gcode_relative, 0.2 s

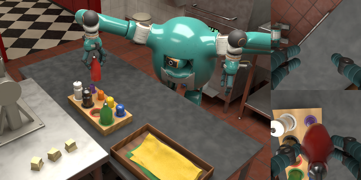R 467 -351 199, 0 0 -100, -87 50 0, 44, tips 0 -30 145, 12 31 146, -12 31 146. L 437 268 185, 1 0 -100, 98 17 1, 49, tips 0 34 145, 12 -33 146, -12 -33 146. Base. Camera 1552 228 902, -78 -26 -57, -33 95 0

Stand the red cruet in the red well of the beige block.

T1 G91 G1 X13.3 Y25.0 Z0.1 A0.0 B0.0 C0.0 S28.6
T2 G91 G1 X0.0 Y0.0 Z0.0 A0.0 B0.0 C0.0 S49.4
